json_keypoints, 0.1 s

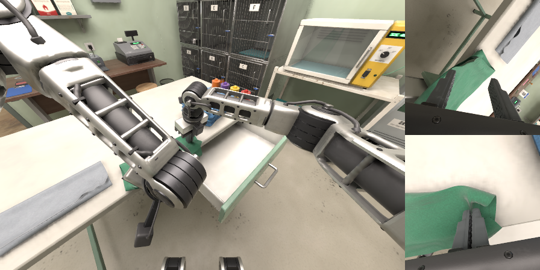R 508 51 862, 16 15 -98, 68 -73 0, 2. L 297 151 914, 36 57 -74, 17 74 66, 52. Base. Head 0 43. Camera 123 0 1242, 73 0 -68, 0 -100 0
{"right": {"points": [489.2, 32.8, 978.9, 500.5, 59.4, 861.9, 515.7, 43.2, 861.8]}, "left": {"points": [253.1, 82.6, 1002.2, 302.7, 177.9, 937.6, 290.7, 124.7, 890.2]}, "base": [0.0, 0.0, 0.000], "head": [-0.001, 0.749]}

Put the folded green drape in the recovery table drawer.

{"right": {"points": [489.3, 32.8, 978.9, 501.3, 58.7, 861.9, 515.0, 44.1, 861.8]}, "left": {"points": [246.7, 73.0, 984.5, 307.1, 167.0, 927.7, 289.4, 119.6, 876.3]}, "head": [0.000, 0.747]}
